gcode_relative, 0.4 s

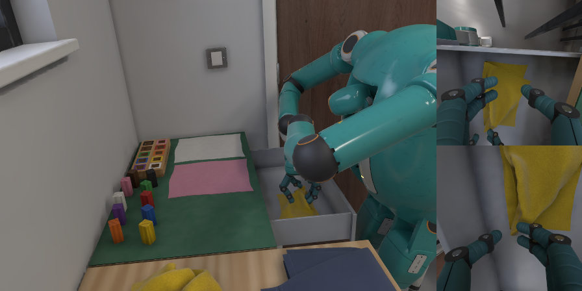R 219 -195 740, -23 -1 -97, 97 -7 -23, 22, tips 0 -20 145, 12 19 147, -12 19 147. L 286 4 804, 1 0 -100, 100 0 1, 34, tips 0 26 145, 12 -25 147, -12 -25 147. Base. Camera 522 912 1415, 0 -91 -41, -99 5 -10

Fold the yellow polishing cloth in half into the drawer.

T1 G91 G1 X4.6 Y0.5 Z3.5 A-0.1 B-1.4 C0.0 S21.7
T2 G91 G1 X3.0 Y-0.2 Z-7.0 A0.0 B0.0 C-0.5 S24.1
T2 M100 (thumb) 0.0 -3.8 0.0
T2 M100 (index) 0.0 5.4 0.1
T2 M100 (middle) 0.0 6.2 0.6
